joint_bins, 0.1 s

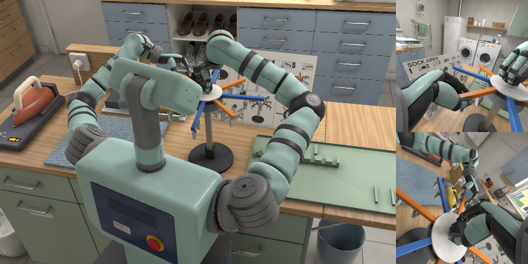R joints 101 31 -53 93 109 -94 60, 449 93 1208, 0 0 -100, 60 80 0, 28, tips 16 19 104, 20 58 105, 5 62 105. L joints 56 61 -21 84 145 -89 45, 517 210 1174, -39 -71 -59, -88 48 1, 9, tips 13 -28 105, 18 -50 106, 4 -49 106. Torso joints 282. Base. Camera -454 -434 1879, 65 41 -64, 48 -87 -7

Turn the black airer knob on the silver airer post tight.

126 128 130 127 130 128 121 93 128 125 128 128 130 128 128 130 128 128 128 128 128 128 128 128 20 128 128 128 128 128 128 128 128 128 128 128 128 128
